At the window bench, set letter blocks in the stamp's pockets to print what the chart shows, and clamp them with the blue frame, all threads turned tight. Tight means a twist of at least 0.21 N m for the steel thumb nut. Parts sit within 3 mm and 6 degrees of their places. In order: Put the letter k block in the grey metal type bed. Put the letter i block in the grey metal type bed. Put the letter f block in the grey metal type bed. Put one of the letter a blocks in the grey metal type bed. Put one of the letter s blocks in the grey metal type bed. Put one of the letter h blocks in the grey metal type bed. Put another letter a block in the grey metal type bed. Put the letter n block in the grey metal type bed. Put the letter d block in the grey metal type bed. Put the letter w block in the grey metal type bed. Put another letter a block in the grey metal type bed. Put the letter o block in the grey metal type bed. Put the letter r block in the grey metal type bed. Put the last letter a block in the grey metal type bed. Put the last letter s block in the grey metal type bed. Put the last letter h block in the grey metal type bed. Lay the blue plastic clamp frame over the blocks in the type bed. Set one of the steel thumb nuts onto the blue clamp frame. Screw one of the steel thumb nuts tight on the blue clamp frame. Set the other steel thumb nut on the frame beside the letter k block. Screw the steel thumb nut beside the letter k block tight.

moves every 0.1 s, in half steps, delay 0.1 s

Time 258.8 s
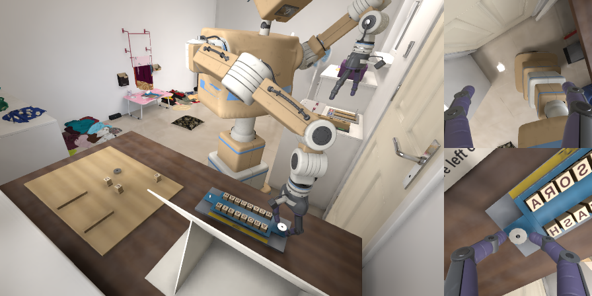C532 R557624350500600500442500582032t500475646i500524647e516527375 L623549446500600500416500446126t500575646i500426647e645471497

R498498504500384500500e503504505
R498496501499386498500
R498496501500386500500e505504504
R498496504500386500500
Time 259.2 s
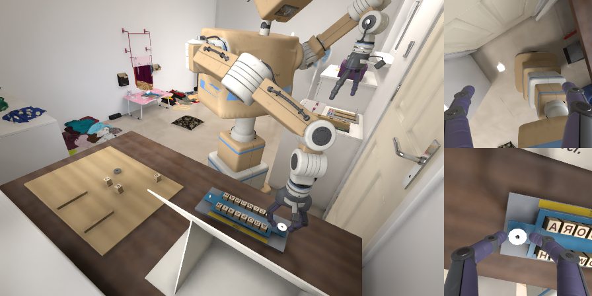C532 R557624350500600500401500514032t500475646i500524647e516527375 L623549446500600500416500446126t500575646i500426647e645472497

R498498504500382500500e502508503
R498498501500386500500e505510504
R497502502500390500500
R497504502500424500500
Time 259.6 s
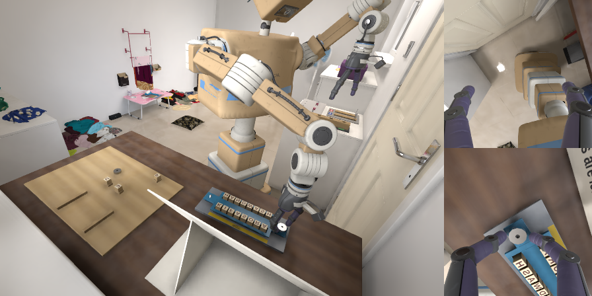C532 R557625350500600500422500437032t500475646i500524647e516527375 L623549446500600500416500446126t500575646i500426647e645472497

R498500501500458500500
R497500502500484500500
hold
hold
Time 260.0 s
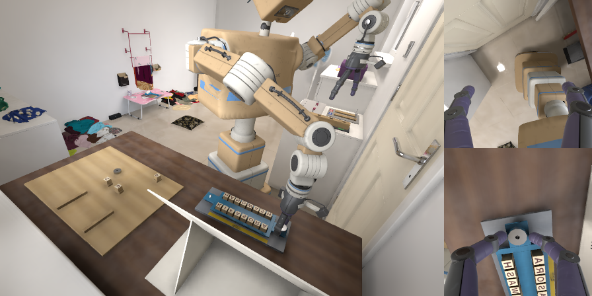C532 R557626350499600500436500423032t500475646i500524647e517526375 L623549446500600500416500446126t500575646i500426647e644472497

hold
hold
R498498501500498500500t500504500i500495500
R498498501500496500500
Rt500504500i500495500
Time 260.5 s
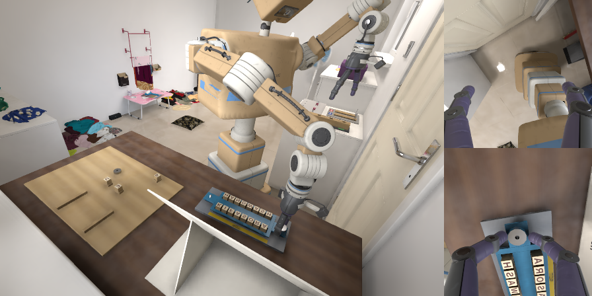C532 R557626350499600500437500423028t500477646i500522647e517527375 L623549446500600500416500446126t500575646i500426647e644472497

Rt500499500i500495500
Rt500501500i500499500
R498496504499504498500t500512496i500483493
R499496503499522498500t500524490i500468483
R499496503500546500500t500531484i500457473
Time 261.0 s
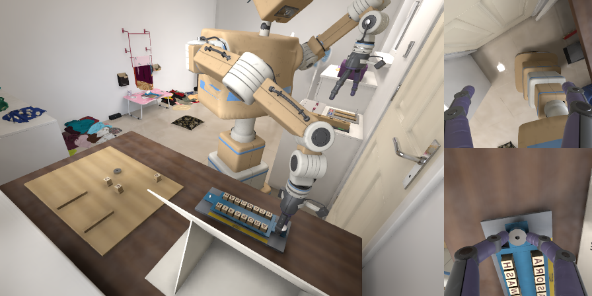C532 R557626350500600500435500424022t500480646i500518646e516526375 L623549446500600500416500446126t500575646i500426647e644472497

R498496501500578500500
R498496501500604500500
R498496501500616500500
R498496501500616500500
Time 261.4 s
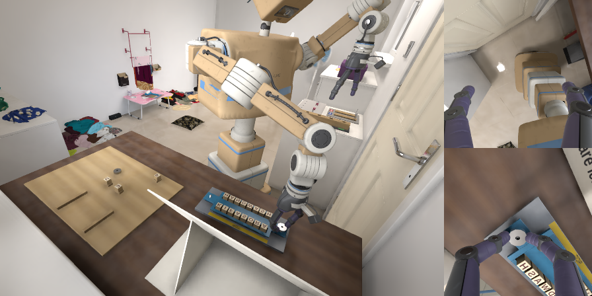C532 R557626350500600500401500484020t500481645i500518646e515531375 L623549446500600500416500446126t500575646i500426647e644472497

R498496501500616500500
R498496501500618500500
R497496502498618501500
R497496502498620501500e508508504
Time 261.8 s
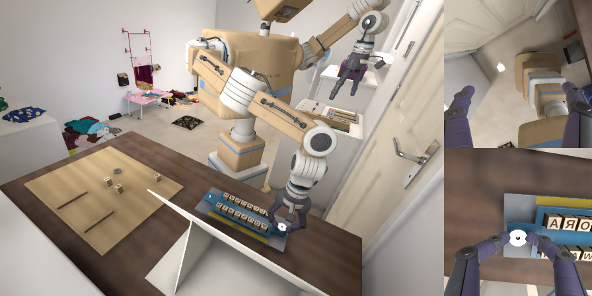C532 R557626350500600501415500553020t500481645i500518646e515534375 L623549446500600500416500446126t500575646i500426647e645472497

R497496502500620500500
R498496501500618500500e505498507
R497496502500618500500
R497496502498618501500e507498503
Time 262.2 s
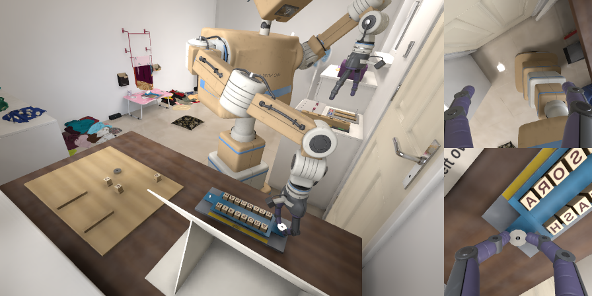C532 R557626350500600500484500599020t500481645i500518646e515535375 L623549446500600500416500446126t500575646i500426647e645471497

R497496502500618500500e506496501
R497496502500618500500
R497496502500618500500e505502504
R497496502500618500500e507498503
